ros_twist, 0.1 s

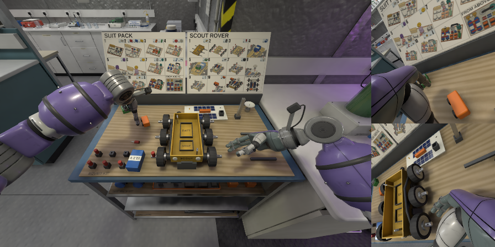R 421 -164 946, -30 90 -32, 71 -2 -70, 76, tips 15 1 124, 24 92 125, 6 92 126, -10 41 66. L 613 224 936, 1 0 -100, -91 -42 -1, 72, tips 15 12 123, 16 -105 124, 6 -44 75, -10 -40 66. Base. Head 0 45. Camera 166 0 1323, 71 0 -70, 0 -100 0

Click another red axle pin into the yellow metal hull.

right_twist: {linear: {x: 0.000, y: 0.000, z: 0.000}, angular: {x: 0.00, y: 0.00, z: 0.00}}
right_gripper: {position: 0.076}
right_thumb: {thumb_x: 0.000, thumb_y: 0.000, thumb_z: 0.000}
right_index: {index_x: 0.000, index_y: 0.000, index_z: 0.000}
right_middle: {middle_x: 0.000, middle_y: 0.000, middle_z: 0.000}
right_ring: {ring_x: 0.000, ring_y: 0.000, ring_z: 0.000}
left_twist: {linear: {x: -0.045, y: -0.003, z: -0.022}, angular: {x: 0.20, y: 0.04, z: -0.27}}
left_gripper: {position: 0.054}
left_thumb: {thumb_x: 0.000, thumb_y: -0.041, thumb_z: -0.003}
left_index: {index_x: 0.004, index_y: 0.034, index_z: -0.004}
left_middle: {middle_x: 0.000, middle_y: 0.000, middle_z: 0.000}
left_ring: {ring_x: 0.000, ring_y: 0.000, ring_z: 0.000}
cmd_vel: {linear: {x: 0.000, y: 0.000}, angular: {z: 0.00}}
head: {pan: 0.00, tilt: 0.00}
